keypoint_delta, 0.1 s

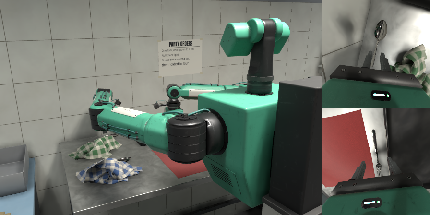R 55 497 1322, 1 100 -1, -43 1 90, 66. L -327 506 1391, -14 96 24, 52 28 -81, 24. Base. Camera 567, -1 27 96, 100 3 0

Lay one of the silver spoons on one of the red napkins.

R499510502483500536518499464 L499511506501500498501500498
